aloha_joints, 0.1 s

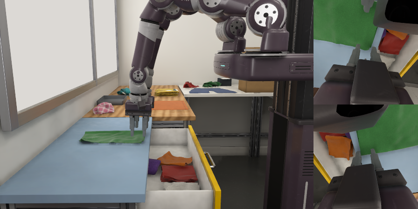R joints -12 44 48 71 39 15 -115, 449 -73 841, 6 18 -98, 100 -2 5, 30. L joints -20 69 0 97 -162 -11 92, 455 30 841, 4 -8 -100, -100 1 -4, 34. Torso joints 812. Base. Camera 376 994 1136, 1 -98 -19, -100 -1 -1
[-0.352, 1.198, 0.003, 1.695, -2.823, -0.184, 1.605, 0.36, -0.201, 0.769, 0.834, 1.237, 0.676, 0.262, -2.010, 0.32, 0.812, 0.000, 0.000, 0.000]

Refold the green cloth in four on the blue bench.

[-0.366, 1.226, 0.008, 1.667, -2.794, -0.178, 1.575, 0.36, -0.200, 0.778, 0.877, 1.194, 0.729, 0.257, -2.046, 0.32, 0.812, 0.000, 0.000, 0.000]
